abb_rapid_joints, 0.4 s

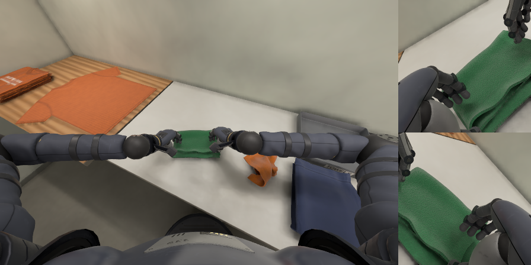R joints 69 47 -93 128 25 -62 81, 457 -68 61, 7 19 -98, 95 29 13, 44, tips 15 17 124, 21 76 125, 4 77 125, -13 77 122, -28 79 109. L joints 76 54 -103 132 23 -56 85, 446 103 58, 8 -19 -98, -95 29 -13, 44, tips 15 -17 124, 21 -76 125, 4 -76 126, -13 -77 122, -28 -79 109. Torso joints 662. Base. Head 0 52. Camera 126 0 567, 62 0 -78, 0 -100 0
T_ROB_R: MoveAbsJ [68.6,47.1,-93.4,128.4,25.2,-61.9,81.0], vmax, fine, tool0;
T_ROB_R: g_MoveTo 44.3;
T_ROB_R: Set_thumb [15.1,16.9,124.2];
T_ROB_R: Set_index [20.9,75.8,125.0];
T_ROB_R: Set_middle [4.0,76.6,125.2];
T_ROB_R: Set_ring [-12.7,77.5,121.9];
T_ROB_R: Set_little [-27.8,78.8,109.2];
T_ROB_L: MoveAbsJ [75.8,53.8,-103.2,131.6,22.9,-55.8,85.0], vmax, fine, tool0;
T_ROB_L: g_MoveTo 43.7;
T_ROB_L: Set_thumb [15.3,-17.4,124.2];
T_ROB_L: Set_index [21.3,-76.1,125.4];
T_ROB_L: Set_middle [4.1,-75.9,125.6];
T_ROB_L: Set_ring [-12.6,-77.1,121.6];
T_ROB_L: Set_little [-27.8,-79.1,109.1];
Set_torso [662.2];
Set_base [0.0,0.0,0.0];
Set_head [0.0,51.6];

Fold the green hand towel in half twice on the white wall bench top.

T_ROB_R: MoveAbsJ [64.4,45.0,-93.6,127.4,19.2,-65.7,87.0], vmax, fine, tool0;
T_ROB_R: g_MoveTo 45.0;
T_ROB_R: Set_thumb [15.2,16.4,124.3];
T_ROB_R: Set_index [20.9,75.9,125.0];
T_ROB_R: Set_middle [4.0,76.9,125.2];
T_ROB_R: Set_ring [-12.8,77.6,121.9];
T_ROB_R: Set_little [-27.8,79.5,109.3];
T_ROB_L: MoveAbsJ [72.6,51.6,-104.3,130.8,17.5,-59.7,92.2], vmax, fine, tool0;
T_ROB_L: g_MoveTo 43.5;
T_ROB_L: Set_thumb [15.1,-17.0,124.2];
T_ROB_L: Set_index [21.3,-76.0,125.4];
T_ROB_L: Set_middle [4.0,-75.8,125.6];
T_ROB_L: Set_ring [-12.6,-77.5,121.5];
T_ROB_L: Set_little [-27.8,-78.9,109.1];
